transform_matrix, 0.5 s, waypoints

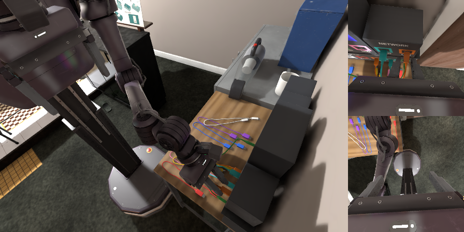R 309 -6 495, 0 0 -100, 0 -100 0, 110. L 586 76 187, 64 1 -77, 3 -100 0, 24. Base. Camera 627 -61 676, -49 41 -77, 77 61 -16
right matrix: 1.000 0.000 -0.002 0.309 0.000 -1.000 -0.001 -0.006 -0.002 0.001 -1.000 0.495; gripper: 0.110
left matrix: 0.770 0.026 0.638 0.586 0.022 -1.000 0.014 0.076 0.638 0.003 -0.770 0.187; gripper: 0.024
base: 0.000 0.000 0.000

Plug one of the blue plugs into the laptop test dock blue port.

right matrix: 1.000 0.000 -0.003 0.308 0.000 -1.000 -0.001 -0.006 -0.003 0.001 -1.000 0.495
left matrix: 0.769 0.025 0.639 0.509 0.021 -1.000 0.014 0.129 0.639 0.003 -0.769 0.213; gripper: 0.000
